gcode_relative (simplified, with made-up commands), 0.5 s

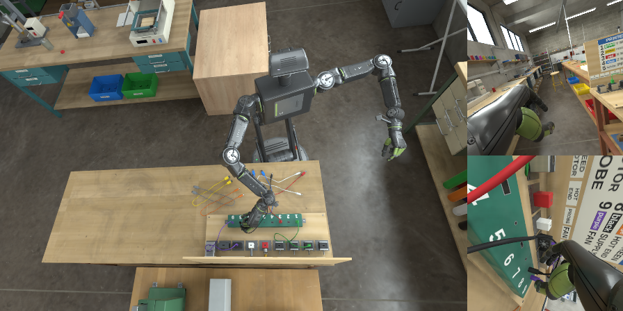R 575 -426 85, -27 -76 -59, 96 -27 -9, 37, tips 15 22 124, 24 72 125, 6 75 125, -10 41 66, -22 40 58. L 503 383 228, 43 -45 -78, -88 0 -48, 13, tips 15 -27 124, 15 -66 125, 7 -43 74, -10 -40 66, -22 -39 59. Base. Camera 886 -349 1492, -46 -1 -89, 26 96 -15

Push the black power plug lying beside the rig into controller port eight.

T1 G91 G1 X7.0 Y20.0 Z28.4 A9.0 B-7.1 C1.3 S35.3
T1 M100 (middle) -0.2 -3.2 -0.3
T1 M100 (little) 0.8 -1.0 0.8
T2 G91 G1 X-0.1 Y0.4 Z-0.1 A0.0 B0.0 C0.0 S12.4
